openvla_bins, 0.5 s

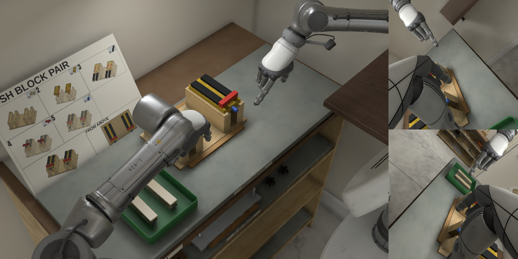R 216 -109 1365, -7 60 79, -72 52 -46, 74, tips 9 -11 133, 17 112 134, 7 47 80, -11 44 72. L -5 49 1225, -6 61 79, -72 52 -46, 71, tips 9 10 133, 16 -108 136, 7 -47 80, -11 -43 71. Base. Camera 1127, -1 -67 -74

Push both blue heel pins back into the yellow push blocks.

138 119 113 133 125 131 183 128 128 128 128 128 128 128 128 128 128 128 128 131 124 109 133 124 131 175 128 128 128 128 128 128 128 128 128 128 128 128 128 128 128
